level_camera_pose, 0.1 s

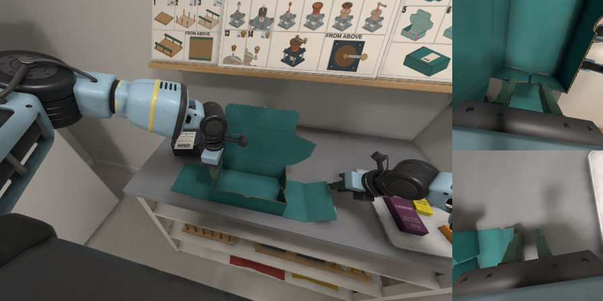R 381 476 313, -15 87 47, 96 24 -12, 28. L -33 433 364, 1 100 5, -25 5 -97, 48. Base. Head 14 44. Camera 517, 0 69 73, 100 0 0
R595619328485587547596524488028 L492608341501600505475505403048 B500500500 E500500

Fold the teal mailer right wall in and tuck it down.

R589612330484587546596524489039 L492613341501600506475506403049 E499500
